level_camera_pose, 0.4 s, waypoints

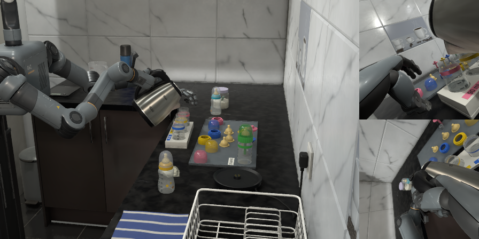R -133 453 2006, 16 0 99, 76 64 -13, 0, tips 39 72 98, 23 41 107, 6 35 71, -13 34 64. L 33 641 2096, 46 71 -54, -64 68 35, 68, tips 16 -4 123, 27 -88 125, 6 -89 125, -13 -40 67. Base. Camera 727, 0 32 95, 100 1 0
R467613751516500599576564487000t500500500i500500500m500500500r500500500 L508660774546571446436568535068t500500500i500500500m500500500r500500500 B500500500

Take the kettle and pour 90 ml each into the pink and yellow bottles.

R468611752516504599574566485000t497511486i499493496m500502497r500502494 Lr500500499
